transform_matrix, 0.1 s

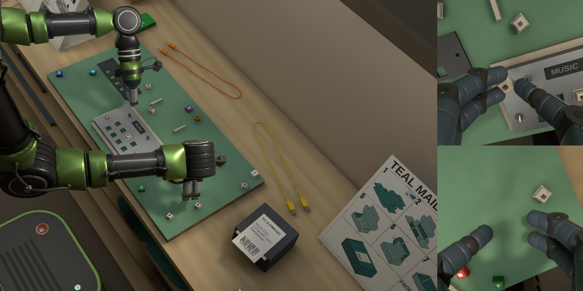R 451 -304 70, 0 1 -100, -46 -89 -1, 33, tips 0 -25 145, 12 24 147, -12 24 147. L 477 11 84, 1 1 -100, -39 -92 -1, 6, tips 0 12 145, 12 -11 147, -12 -11 147. Base. Camera -7 -851 1215, 42 42 -80, 80 -60 10
right matrix: 0.889 -0.457 0.003 0.451 -0.457 -0.889 0.009 -0.304 -0.001 -0.009 -1.000 0.070; gripper: 0.033; thumb: 0.000 -0.025 0.145; index: 0.012 0.024 0.147; middle: -0.012 0.024 0.147
left matrix: 0.921 -0.389 0.006 0.477 -0.389 -0.921 0.008 0.011 0.003 -0.009 -1.000 0.084; gripper: 0.006; thumb: 0.000 0.012 0.145; index: 0.012 -0.011 0.147; middle: -0.012 -0.011 0.147
base: 0.000 0.000 0.000

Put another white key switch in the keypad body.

right matrix: 0.918 -0.396 0.000 0.455 -0.396 -0.918 0.000 -0.345 0.000 0.000 -1.000 0.058; gripper: 0.032; thumb: 0.000 -0.025 0.146; middle: -0.012 0.024 0.146
left matrix: 0.761 -0.649 -0.002 0.426 -0.648 -0.761 0.005 -0.032 -0.005 -0.003 -1.000 0.074; gripper: 0.000; thumb: 0.000 0.006 0.143; index: 0.012 -0.007 0.145; middle: -0.012 -0.006 0.145
